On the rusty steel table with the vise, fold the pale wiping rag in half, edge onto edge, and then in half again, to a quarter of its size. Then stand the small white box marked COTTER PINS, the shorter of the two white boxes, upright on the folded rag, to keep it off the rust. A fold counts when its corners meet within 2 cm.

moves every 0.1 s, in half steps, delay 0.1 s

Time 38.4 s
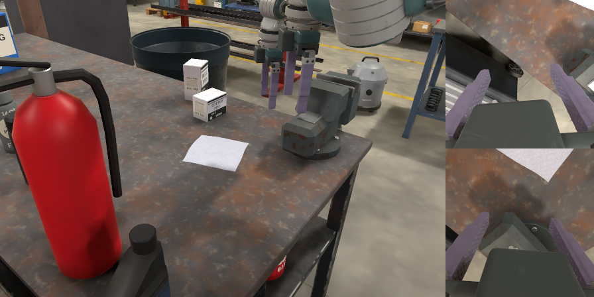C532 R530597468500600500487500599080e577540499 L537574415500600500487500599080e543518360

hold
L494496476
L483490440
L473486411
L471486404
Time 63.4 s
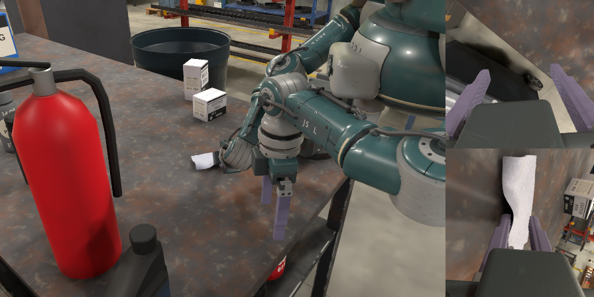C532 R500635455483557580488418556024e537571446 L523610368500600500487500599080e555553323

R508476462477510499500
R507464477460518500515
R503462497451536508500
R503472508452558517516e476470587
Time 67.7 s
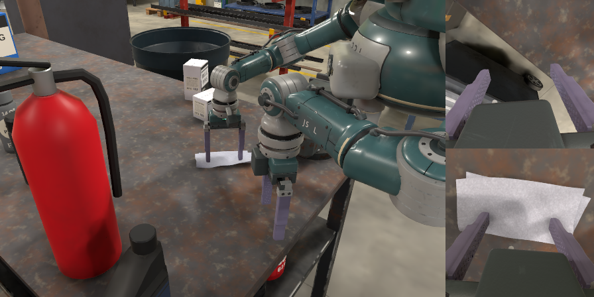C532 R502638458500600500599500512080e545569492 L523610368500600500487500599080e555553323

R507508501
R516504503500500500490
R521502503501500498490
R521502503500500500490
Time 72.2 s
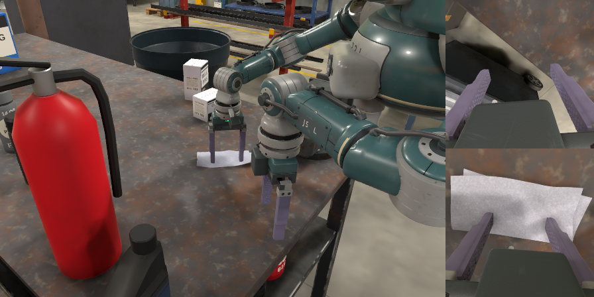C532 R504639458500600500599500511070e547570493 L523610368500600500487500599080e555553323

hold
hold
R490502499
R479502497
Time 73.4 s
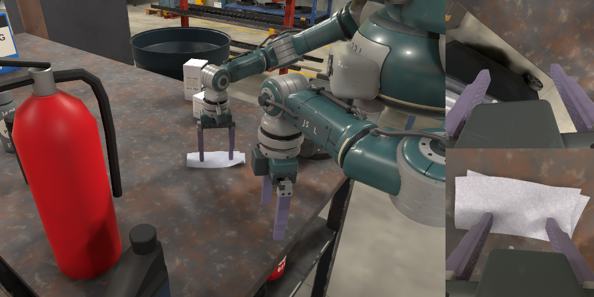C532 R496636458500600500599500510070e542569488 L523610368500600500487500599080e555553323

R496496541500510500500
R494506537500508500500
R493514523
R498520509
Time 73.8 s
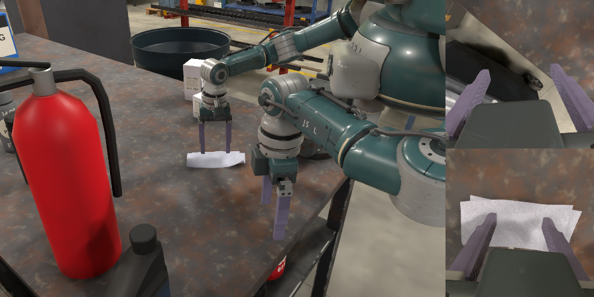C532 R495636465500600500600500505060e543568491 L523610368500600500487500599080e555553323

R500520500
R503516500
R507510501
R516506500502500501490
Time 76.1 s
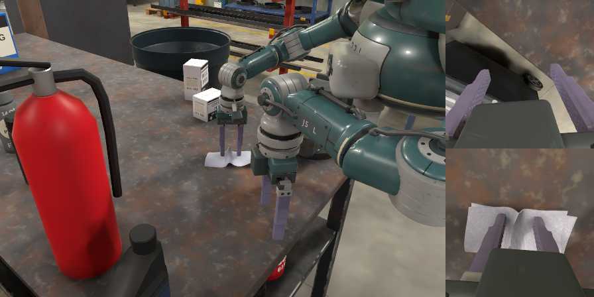C532 R507639466499600500600501504036e551568499 L523610368500600500487500599080e555553323

hold
hold
hold
R506508500501500498490
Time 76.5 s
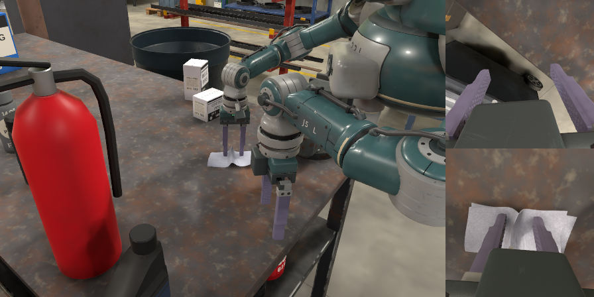C532 R508639466500600500600500504031e552568500 L523610368500600500487500599080e555553323

R503508500501500498490
hold
R503508500500500500497
hold
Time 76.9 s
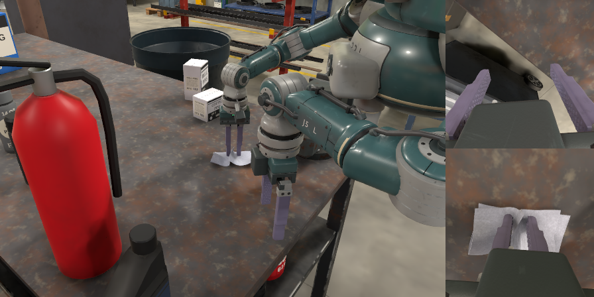C532 R508639466500600500600500504016e551568500 L523610368500600500487500599080e555553323

hold
R491506498500500500518
R479506497
R460506497
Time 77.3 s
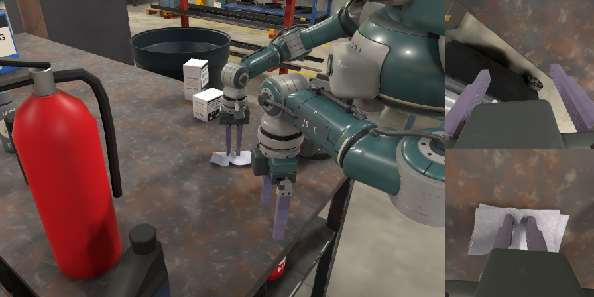C532 R508639466500600500600500504016e551568500 L523610368500600500487500599080e555553323

R452506498
R447506497
R450506497
R460506497
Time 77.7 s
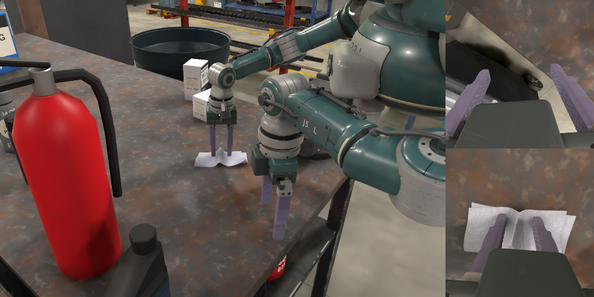C532 R497639466500600500600500504034e545568492 L523610368500600500487500599080e555553323

R476506498
R496506499
R513506500500500500528
R521506500
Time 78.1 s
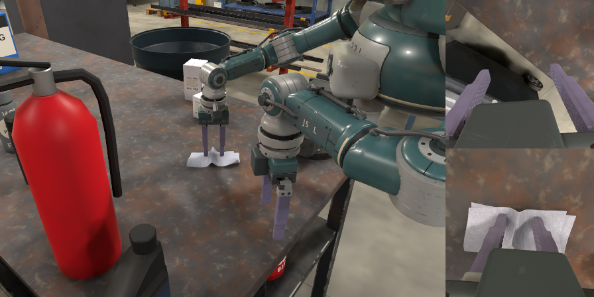C532 R494639466500600500600500504034e543568490 L523610368500600500487500599080e555553323

R526506501
R526506501
R526506501
R526506501
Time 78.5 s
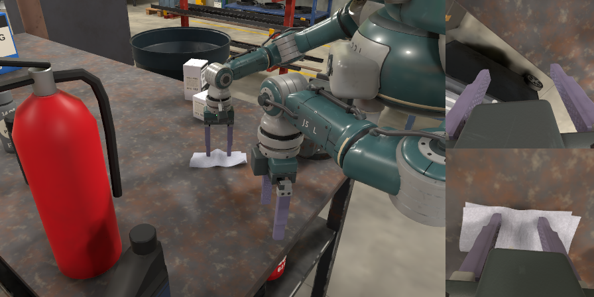C532 R498639466500600499600500504052e546568493 L523610368500600500487500599080e555553323

R524506502
R519506503
hold
R506506500
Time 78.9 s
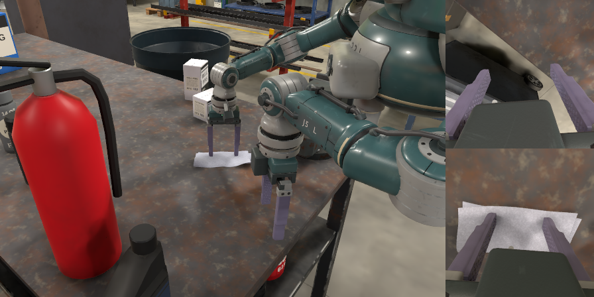C532 R501639466500600499600500504061e548568495 L523610368500600500487500599080e555553323

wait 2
R503498500
R501488498501498498519
R499476492
R499468483
R500474469
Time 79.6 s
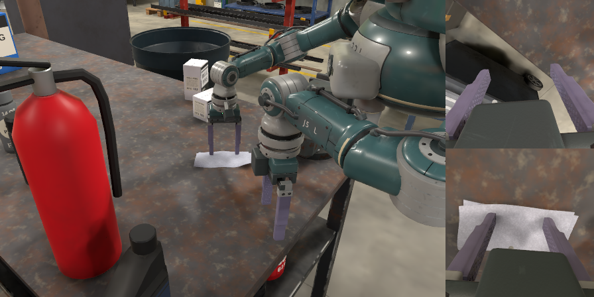C532 R501637466500600500600500505062e547568496 L523610368500600500487500599080e555553323

R500484460
R499492467
hold
hold
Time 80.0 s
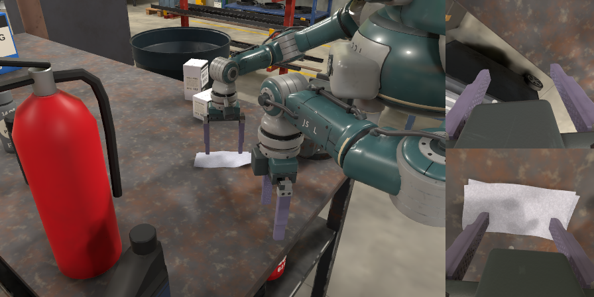C532 R501633460500600500600500505080e545568493 L523610368500600500487500599080e555553323

hold
R497514500
R494528500e498504493
R496532499e498506493
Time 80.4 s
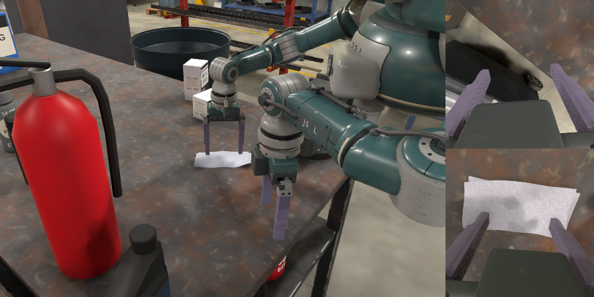C532 R501633459500600500600500505080e545568493 L523610368500600500487500599080e555553323

R497526500e500504494
R498516499
R500510500
R508506499
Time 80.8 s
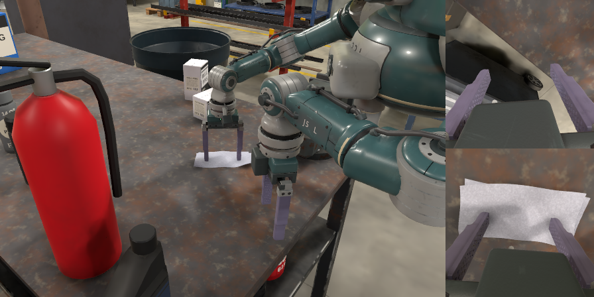C532 R500639459500600500600500505080e545569491 L523610368500600500487500599080e555553323

R517504502500500500490
R523502501500502500490
R524502502500500500490
R523502501
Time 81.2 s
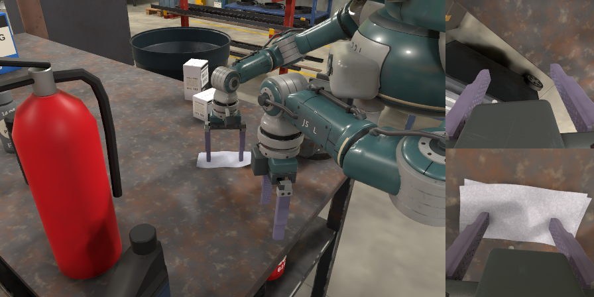C532 R503639459500600500600500504080e546569493 L523610368500600500487500599080e555553323

R523502501
R523502501
R523502501
R523502501
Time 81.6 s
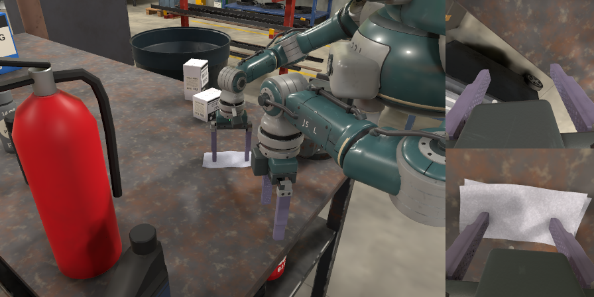C532 R507639459500600500600500505080e548569495 L523610368500600500487500599080e555553323

R520502501500500500490
R514502502500500500490
R507502501500500500490
R503502500500500500490
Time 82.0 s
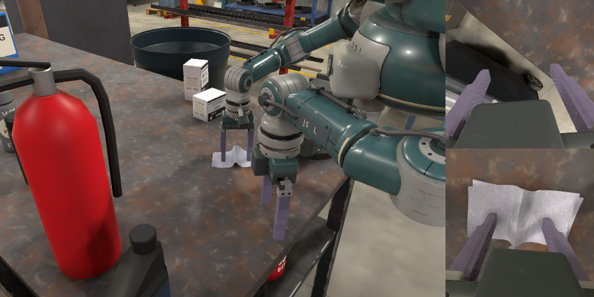C532 R510639460500600500600500505060e550569497 L523610368500600500487500599080e555553323

R502502501500500500490
R500502500500500500490
R500502500500500500490
hold
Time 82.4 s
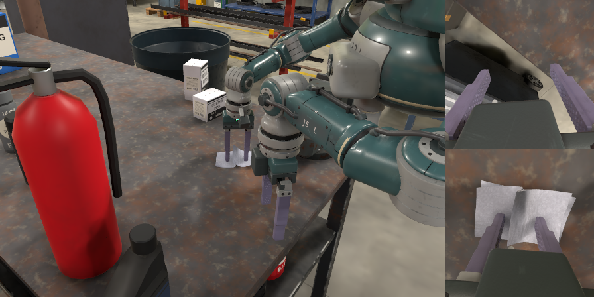C532 R510639460500600500600500505040e550569497 L523610368500600500487500599080e555553323

hold
hold
hold
R494502500500500500529
R487504500
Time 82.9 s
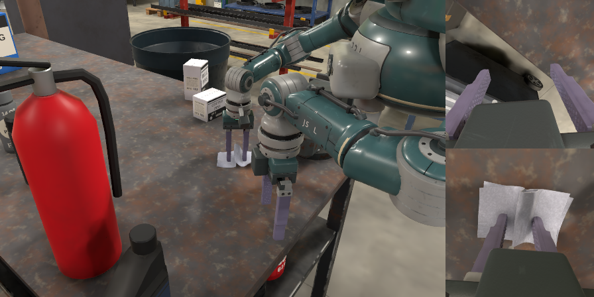C532 R510639460500600500600500505033e550569497 L523610368500600500487500599080e555553323

R480502499
R479502497
R477502499
R476502498
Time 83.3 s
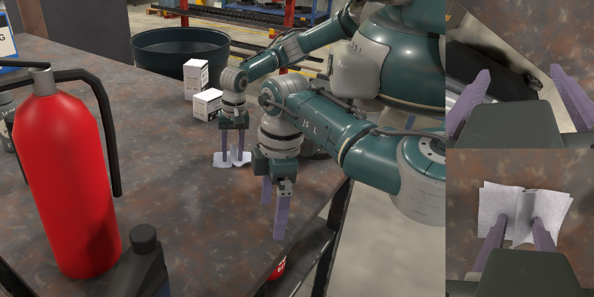C532 R507639459500600500600500505033e549570496 L523610368500600500487500599080e555553323

R477502499
R477502499
R483504498
R487502500
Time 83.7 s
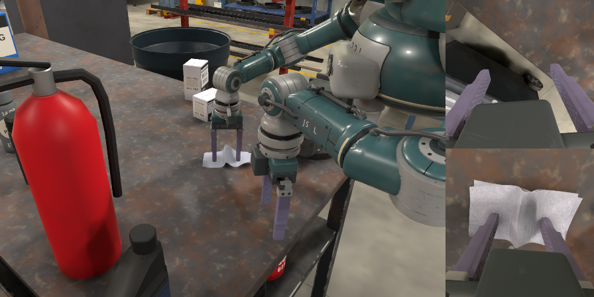C532 R502639459500600500600500505060e547570493 L523610368500600500487500599080e555553323

R496494499
R497484500
R497470500
R494462500
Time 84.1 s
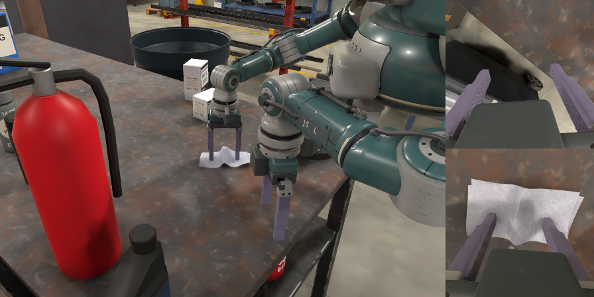C532 R502637459500600500600500505062e546569492 L523610368500600500487500599080e555553323

R494470500
hold
hold
hold
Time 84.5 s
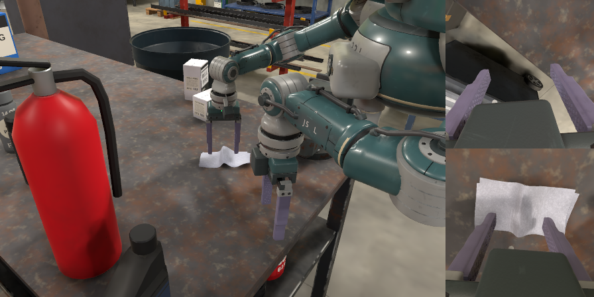C532 R501632459500600500600500505062e545567493 L523610368500600500487500599080e555553323

R501502498500500500481
R503504500
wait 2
R502502501
R503506500
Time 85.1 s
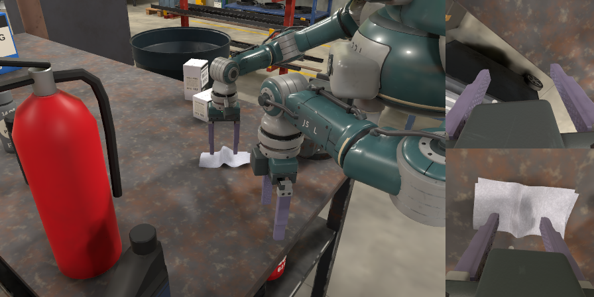C532 R501633459500600500600500505050e545568493 L523610368500600500487500599080e555553323

R506514502
R507524501
R506530502
R503528500
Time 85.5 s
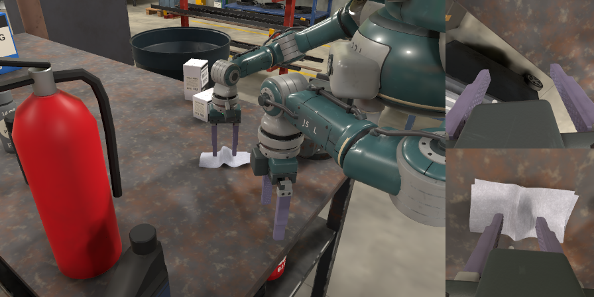C532 R502636460500600500600500505043e546569493 L523610368500600500487500599080e555553323

R500518500
R500508500
hold
R500502500500500500490
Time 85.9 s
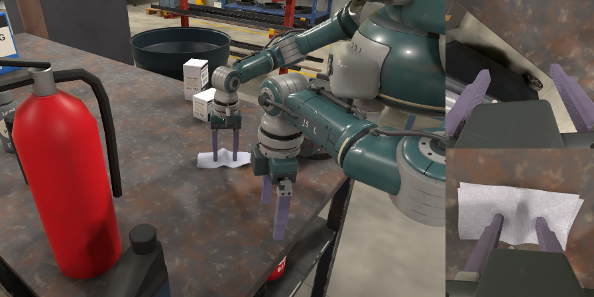C532 R502639460500600500600500505043e546570493 L523610368500600500487500599080e555553323

R500502500500500500490
R500502500500500500490
hold
R501502498500500500490
R501504498500500500490
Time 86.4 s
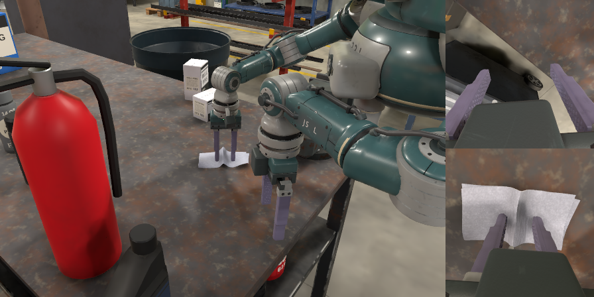C532 R502639460500600500600500504033e546570492 L523610368500600500487500599080e555553323

R500504500500500500490
R500502500500500500490
R503502500500500500490
R503504500500500500490
R503504500500500500490
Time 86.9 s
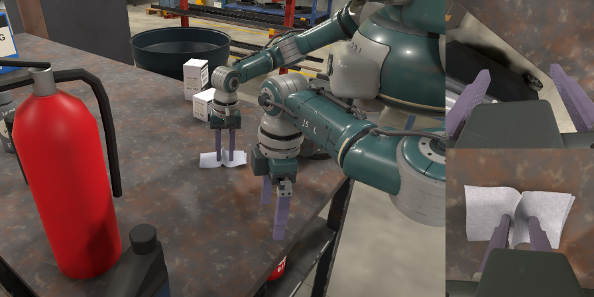C532 R502639460500600500600500504024e546570492 L523610368500600500487500599080e555553323

R500504500500500500491
R500504500500500500493
hold
hold
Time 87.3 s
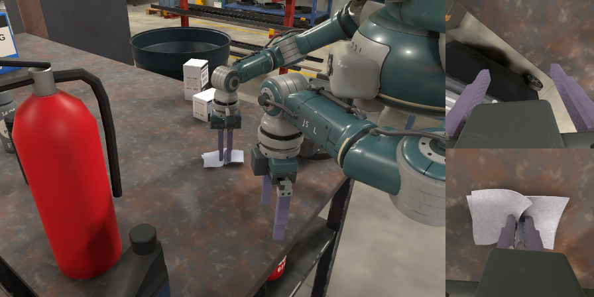C532 R502639460500600500600500504010e546570492 L523610368500600500487500599080e555553323

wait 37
R502500501
R500498500
R500496500500500500496
R501496498500500500504
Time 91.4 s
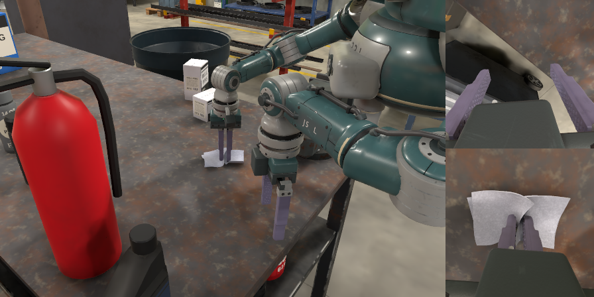C532 R502638460500600500600500504008e546570493 L523610368500600500487500599080e555553323

R501496498
R500494500
hold
hold
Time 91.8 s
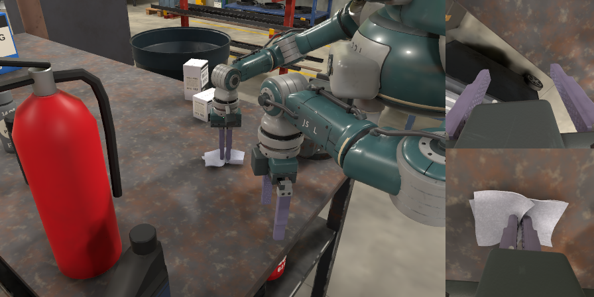C532 R502637459500600500600500504005e546569493 L523610368500600500487500599080e555553323

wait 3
R500498500
R500478500
R500456500
R500440500500498500500e493474515
